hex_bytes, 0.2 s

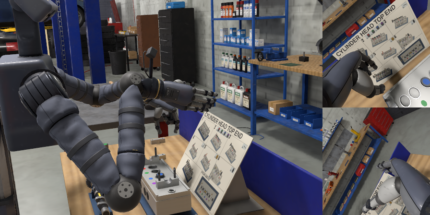R 102 233 1176, 58 16 80, 75 27 -60, 96, tips 15 -12 123, 21 106 124, 4 106 125, -13 107 122, -28 104 102. L 1 436 1424, 1 99 -13, -100 0 -6, 29, tips 15 -17 124, 15 -77 126, 7 -44 74, -10 -40 66, -21 -39 60. Base. Camera 1452, -1 23 97, 100 5 0

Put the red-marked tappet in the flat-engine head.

8008008008008008000008008008008008008008008008008008008008008008006767747B27E373297DB2F800800800800800800800800800800800800800800800800800800
